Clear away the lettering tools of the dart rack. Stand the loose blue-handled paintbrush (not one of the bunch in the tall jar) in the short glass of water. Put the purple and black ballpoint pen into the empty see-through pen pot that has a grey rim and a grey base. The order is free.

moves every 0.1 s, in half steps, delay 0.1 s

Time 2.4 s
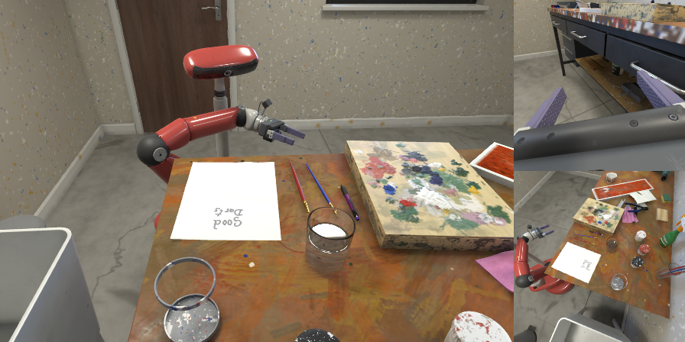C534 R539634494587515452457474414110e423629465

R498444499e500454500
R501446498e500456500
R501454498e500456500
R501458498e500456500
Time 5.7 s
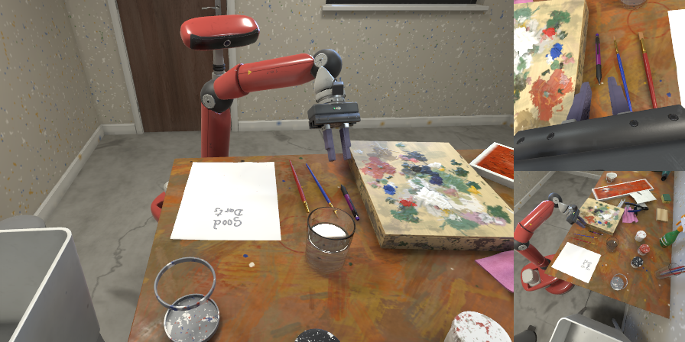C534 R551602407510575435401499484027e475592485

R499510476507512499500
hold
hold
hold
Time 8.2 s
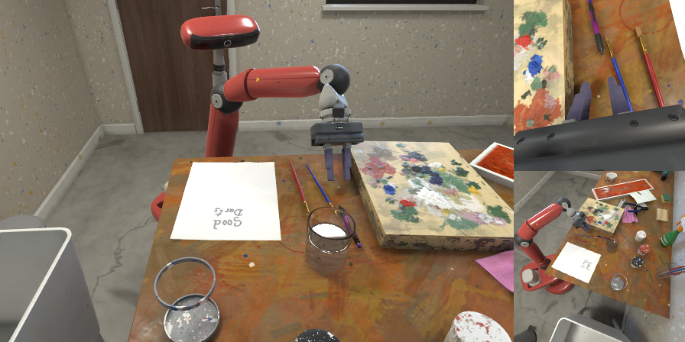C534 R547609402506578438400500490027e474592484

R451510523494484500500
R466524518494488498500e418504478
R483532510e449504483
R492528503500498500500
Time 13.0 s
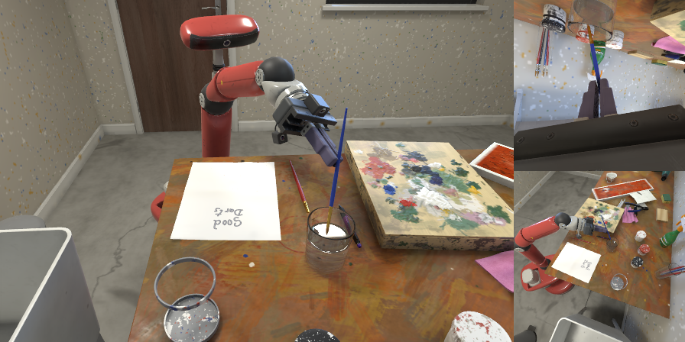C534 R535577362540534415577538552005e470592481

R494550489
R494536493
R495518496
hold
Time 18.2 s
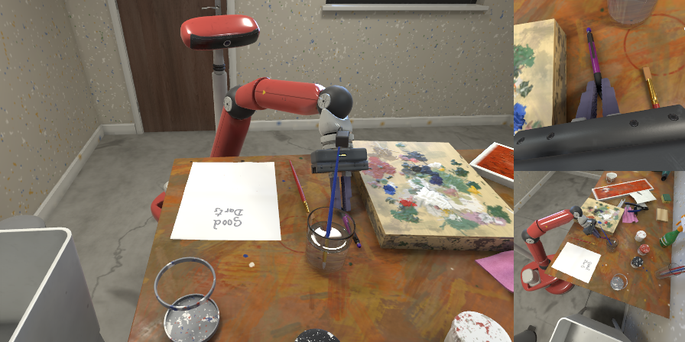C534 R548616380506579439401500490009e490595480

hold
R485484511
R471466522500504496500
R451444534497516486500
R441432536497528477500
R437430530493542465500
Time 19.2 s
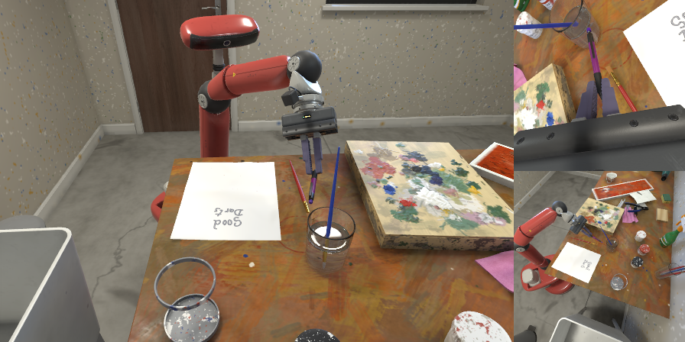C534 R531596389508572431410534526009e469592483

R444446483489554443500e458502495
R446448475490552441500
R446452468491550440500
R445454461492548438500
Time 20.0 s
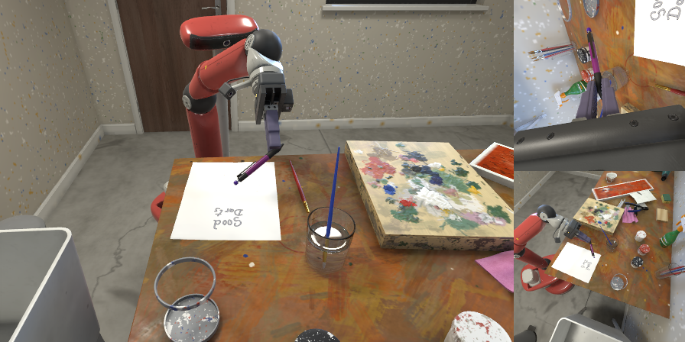C534 R507575376508554416507583555009e460592482

R449470435491540433500
R446474432489538433500
R446476427490536431500
R448480424491534429500
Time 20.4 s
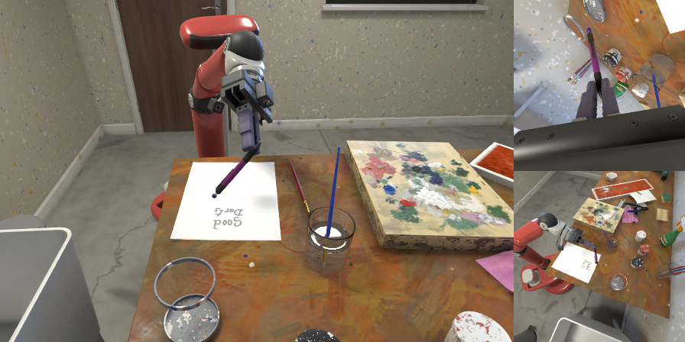C534 R498570364507546412553573543009e465592481

R449482420491532429500
R448488417490530431500
R447492419489526433500
R451496425490520441500
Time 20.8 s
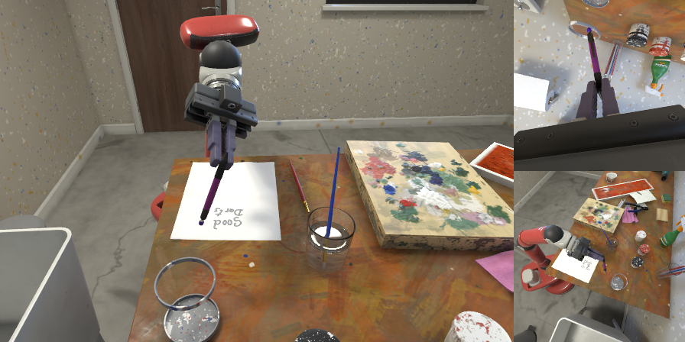C534 R486566346507536407592533519009e480594471

R455498433492516453500
R462498445495512465500
R472500458497508477500
R484500476497504488500
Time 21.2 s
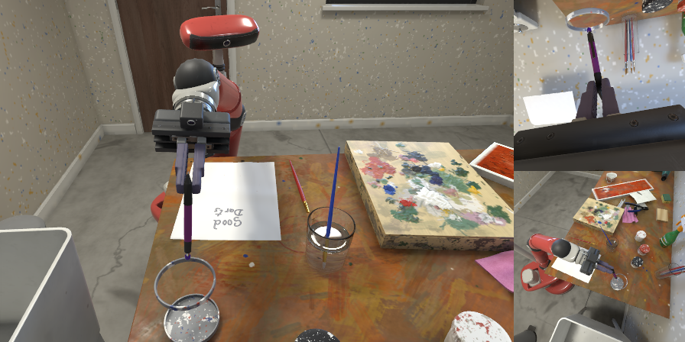C534 R478566332506529405600503508009e482598459

hold
R498496504
hold
hold
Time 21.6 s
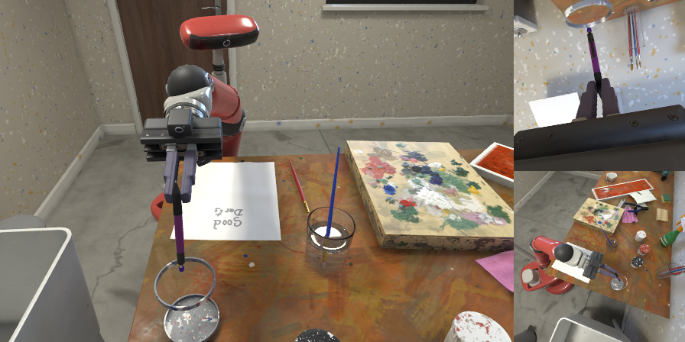C534 R476566330506528404600500507009e481598459

hold
hold
R500498504
hold
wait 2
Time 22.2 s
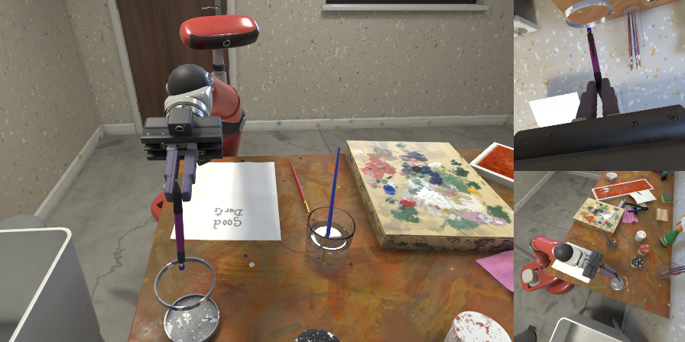C534 R476566330506528404600500507009e481598459

R500524489506500500500
R502550479515500500500
R501570472519500501500
R499572476521500502500
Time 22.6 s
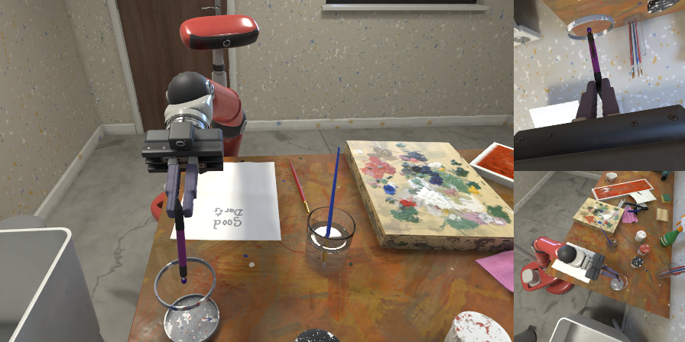C534 R477573327506534406600500506009e482599457

R500572480519500501500
R501568481517500501500
R501554487511500500500e514508487
R500540494506500500500
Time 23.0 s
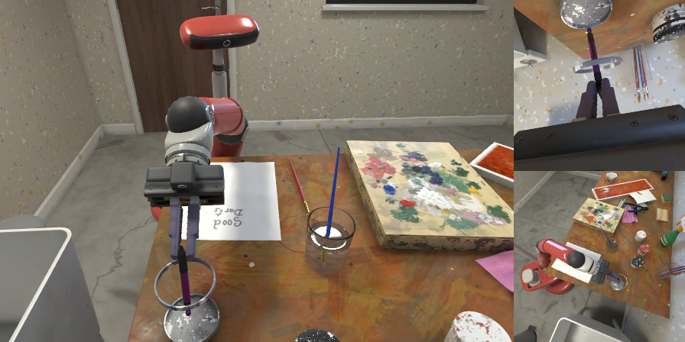C534 R477588323506546411600500507009e484601452

R501522498
hold
hold
R499498502500500500513
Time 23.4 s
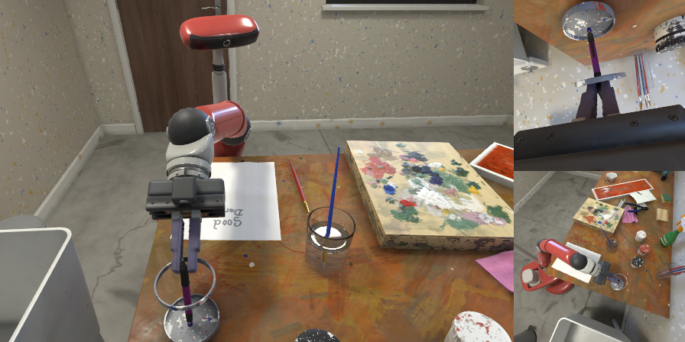C534 R477592322506547412600500507009e485602451

hold
hold
hold
R498496506
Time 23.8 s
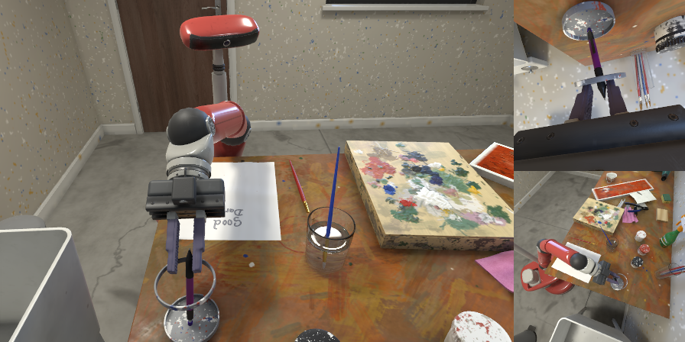C534 R477592322506547412600500507022e485602451

R498488521
R496478540
R497466559
R494460571
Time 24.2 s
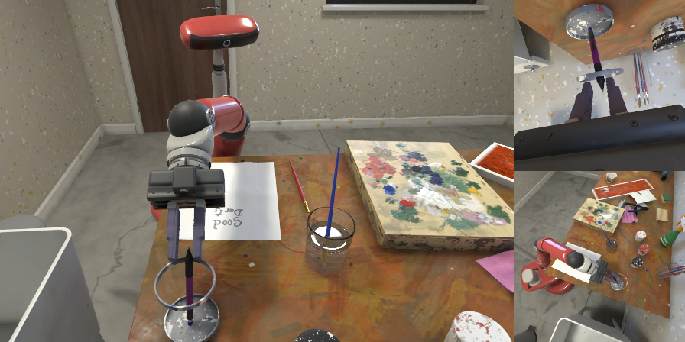C534 R477589327506547412600500507022e485600455

R495454574
R494452571
R494454560
R493458552
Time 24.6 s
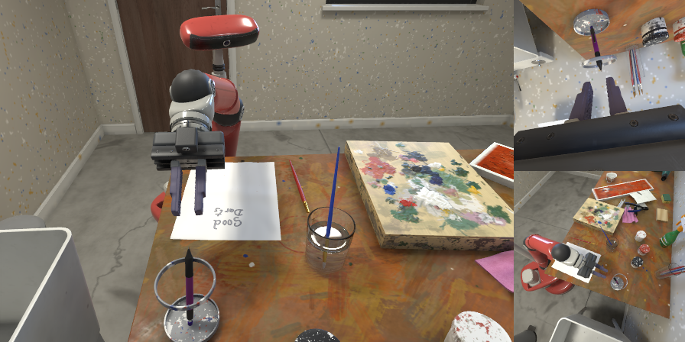C534 R476580341506547412600500507022e480595468

R495466542
R498474532
R497482518
hold
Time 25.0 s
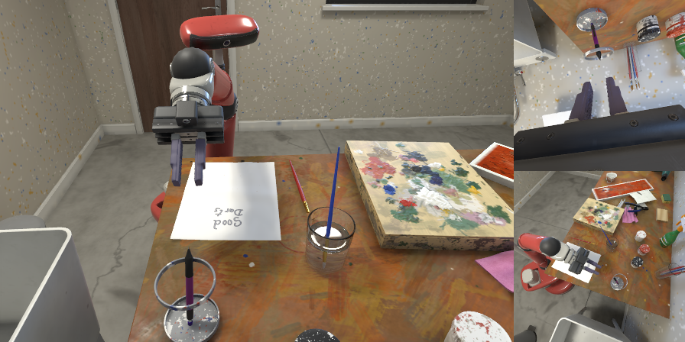C534 R475573349506547412600500506022e475593474

hold
hold
R499500502
hold
hold
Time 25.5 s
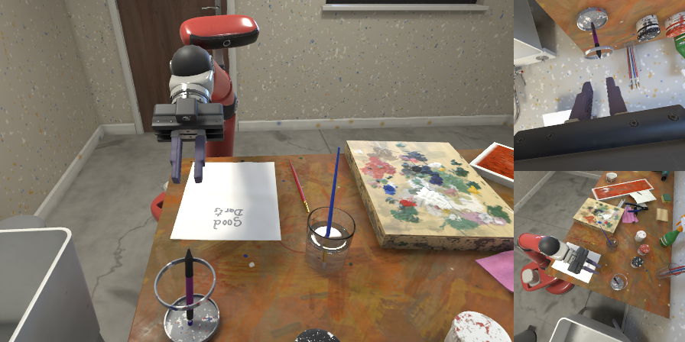C534 R475573349506547412600500507022e475593474

hold
hold
hold
hold
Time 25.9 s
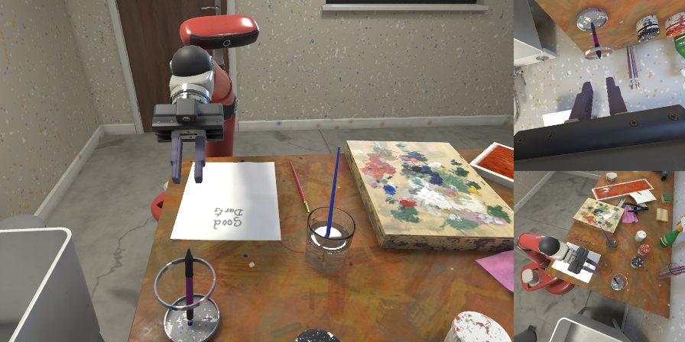C534 R475573349506547412600500507022e475593474

hold
hold
hold
hold
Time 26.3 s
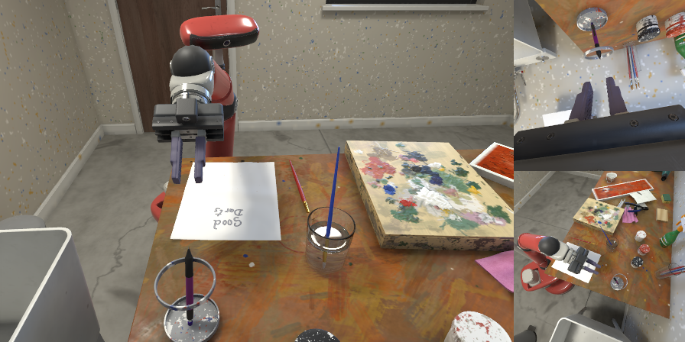C534 R475573349506547412600500507022e475593474

done
